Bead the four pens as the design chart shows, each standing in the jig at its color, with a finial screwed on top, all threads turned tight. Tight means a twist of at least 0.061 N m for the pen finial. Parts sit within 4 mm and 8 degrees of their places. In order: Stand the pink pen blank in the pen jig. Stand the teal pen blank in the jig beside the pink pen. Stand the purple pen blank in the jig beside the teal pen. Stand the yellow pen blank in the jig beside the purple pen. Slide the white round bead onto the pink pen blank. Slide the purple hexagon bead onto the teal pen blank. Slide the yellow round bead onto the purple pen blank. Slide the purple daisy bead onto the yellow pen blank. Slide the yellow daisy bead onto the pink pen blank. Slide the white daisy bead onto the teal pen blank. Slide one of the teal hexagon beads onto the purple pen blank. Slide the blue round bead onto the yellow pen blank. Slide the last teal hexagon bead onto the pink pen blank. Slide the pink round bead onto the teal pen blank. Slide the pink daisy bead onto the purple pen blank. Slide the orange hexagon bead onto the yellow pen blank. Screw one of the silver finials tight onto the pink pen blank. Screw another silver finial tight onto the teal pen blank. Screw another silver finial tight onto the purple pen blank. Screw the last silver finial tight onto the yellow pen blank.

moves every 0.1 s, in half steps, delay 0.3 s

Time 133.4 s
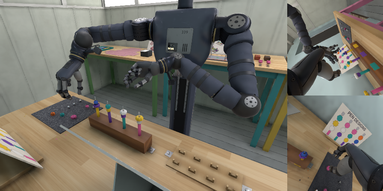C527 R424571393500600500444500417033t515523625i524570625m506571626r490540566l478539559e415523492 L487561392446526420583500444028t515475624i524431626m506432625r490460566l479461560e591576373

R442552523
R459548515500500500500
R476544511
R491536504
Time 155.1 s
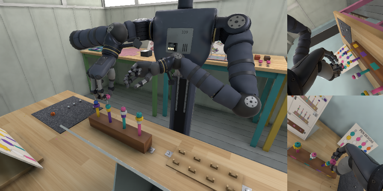C527 R465562374500600500444500417019t515528624i524561626m507562625r490543556l478541551e421524450 L487561392446526420583500444028t515475624i524431626m506432625r490460566l479461560e591575373

R499512498
R500510500
R501508502
R503510500
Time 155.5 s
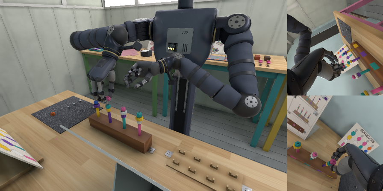C527 R465564373500600500444500417019t515528624i524561626m507562625r490543556l478541551e421525450 L487561392446526420583500444028t515475624i524431626m506432625r490460566l479461560e591575373

R502512499
R502510499
R501510502
R501508502
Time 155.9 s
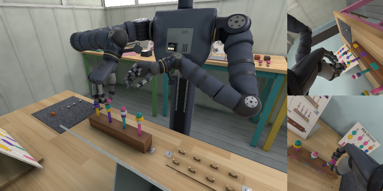C527 R465566373500600500444500417019t515528624i524561626m507562625r490543556l478541551e421526450 L487561392446526420583500444028t515475624i524431626m506432625r490460566l479461560e591575373

hold
hold
hold
hold
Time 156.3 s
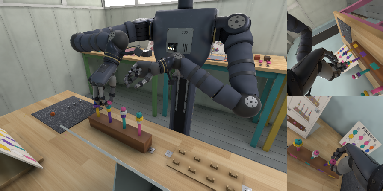C527 R465568373500600500444500417019t515528624i524561626m507562625r490543556l478541551e421527451 L487561392446526420583500444028t515475624i524431626m506432625r490460566l479461560e591575373

Rt500505499i499497499m500497499
R500500500t499500500i500499500m500499500
Rt500499500i500502500m500502500
R500498500t500498500i500503500m500503500
R500482500t501497500i500504500m500504500
R492466503t501494500i500509500m500508500r500499502l500499501
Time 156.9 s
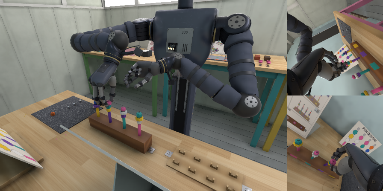C527 R465568373500600500444500417020t514527625i524561626m507562625r490543556l478541551e421527451 L487561392446526420583500444028t515475624i524431626m506432625r490460566l479461560e591575373

R468466514t500497500r500500504l501498505
R440472527r500499505
R419486535i500501500r500497505
R409498538r500497504l500500502
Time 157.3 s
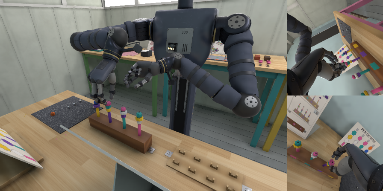C527 R464565373500600500444500417029t515523625i524567626m507567625r490543556l478541551e421525451 L487561392446526420583500444028t515475624i524431626m506432625r490460566l479461560e591575373

R409506538r500498503l500500502
R411512538r500500502
R413524537r500500502l500500502
R415534536
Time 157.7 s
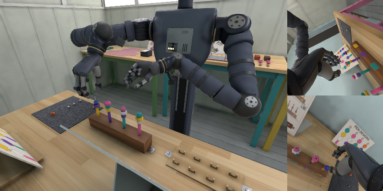C527 R448561380500600500444500417035t515522625i524571626m507572625r490540563l479539556e416523467 L487561392446526420583500444028t515475624i524431626m506432625r490460566l479461560e591575373

R416540535r500500501l500500502
R418544534l501500501
R419546535
R419546535
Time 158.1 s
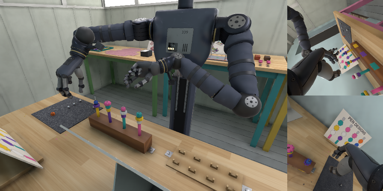C527 R431565387500600500444500417035t515522625i524571626m507572625r490540565l478539558e415523485 L487561392446526420583500444028t515475624i524431626m506432625r490460566l479461560e591575373

R418544534
R419544532
R427546532
R436546528
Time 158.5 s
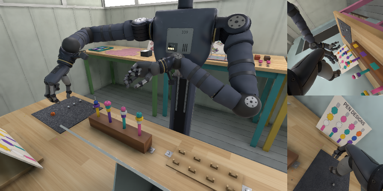C527 R412575395500600500444500417035t515522625i524571626m507572625r490540566l479539559e416523497 L487561392446526420583500444028t515475624i524431626m506432625r490460566l479461560e591575373

R454544519
R474542512
R491536504
R498526501
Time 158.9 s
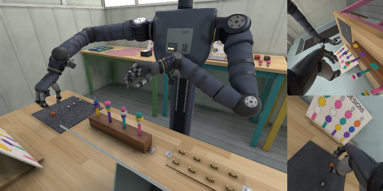C527 R393587402500600500444500417035t515522625i524571626m507572625r490540566l479539559e417523501 L487561392446526420583500444028t515475624i524431626m506432625r490460566l479461560e591575373

R500512500
hold
hold
hold
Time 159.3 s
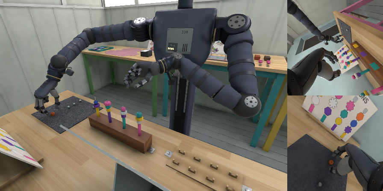C527 R389594404500600500444500417035t515522625i524571626m507572625r490540566l479539559e417525501 L487561392446526420583500444028t515475624i524431626m506432625r490460566l479461560e591575373

hold
R500512500t500506500i500494500m500495500 L504508489
R500524500 L511518477
R502522499t500506500i500493500m500495500 L518532464
R500512497t500506500i500493500m500495500 L521542452
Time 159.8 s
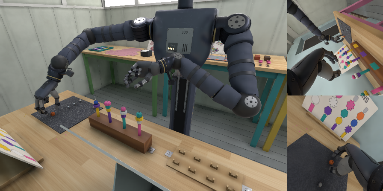C527 R389595404500600500444500417035t515522625i524571626m507572625r490540566l479539559e417525501 L487561392446526420583500444028t515475624i524431626m506432625r490460566l479461560e591575373

R502504499501500502500t500505500i500493500m500495500 L526550441
Rt500506500i500493500m500494500 L531556435
Rt500507500i500493500m500494500 L532560432
Rt501507499i500493499m500494499 L529558431
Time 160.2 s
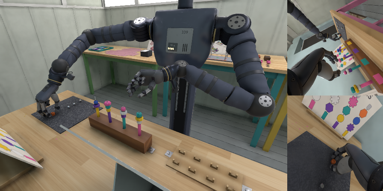C527 R389599404500600500444500417021t515528625i524563626m507565626r490540566l479539559e417526500 L490567384446526420583500444028t515475624i524431626m506432625r490460566l479461560e602574372

Rt501504499i499497499m500499499 L520550433
Rt501509497i499497498m499497498r500501499l500500499 L507542435501502502500
R499500498t501513496i498496498m499496498r500500497l500500497 L491526444
R499494498m500495498 L481512454500500500500
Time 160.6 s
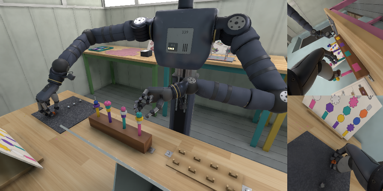C527 R390599404499600501444500417010t514532626i525555626m507559626r490540566l479539559e417526500 L498581368446526420583500444028t515475624i524431626m506432625r490460566l479461560e619571372

R500476500t501510497r500500497l501500497 L481502467
R504458499t501508498i499496499m500496499r500500497 L487500480
R522442493r500500497l501501498 L494498492
R543436488r500500497l500500498
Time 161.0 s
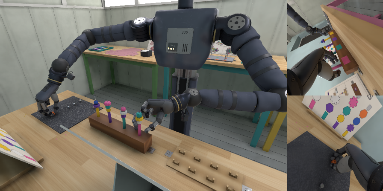C527 R389598404499600501444500417009t514534625i524555626m506560625r490540563l479539557e417526499 L496586356445526420583501444028t515475624i524431626m506432625r490460566l479461560e621569371

R563438478m500495498r500501498l500501498
R579446472t501509497r500501498e495488486
R585450470t501510497i499495498m500495497l500501499
R586452471t501511497m499494497r499501498l500501498
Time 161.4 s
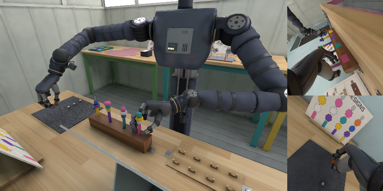C527 R396585402499600500444500417009t514533625i524555626m506560626r490540559l479540554e417524501 L495586354445526420583500444028t515475624i524431626m506432625r490460566l479461560e619568370

R586454471
R587452470r500501499
R587452470r500501499
R586454468
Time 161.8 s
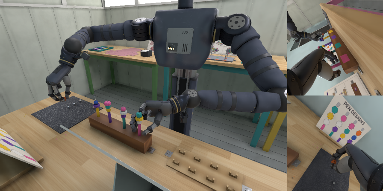C527 R415574395499600500444500417009t514534625i524555626m506559625r490541557l479541552e416522497 L495586354445526420583500444028t515475624i524431626m506432625r490460566l479461560e619568370

R585466470
R580476473
R568488477
R556496481e503500450 L500500500
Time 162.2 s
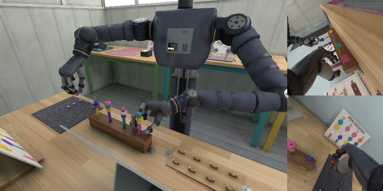C527 R434564389499600500444500417009t514534625i524555626m506559625r490542556l478541551e415523485 L494586354445526420583500444028t515475624i524431626m506432625r490460566l479461560e619568370

R540502487t500509497m500495498r500501499e502500466
R527502493t500508498i499496499m500496499r500501500e504502475
R514502495e502500486
Rm500496498r500500501l500500501
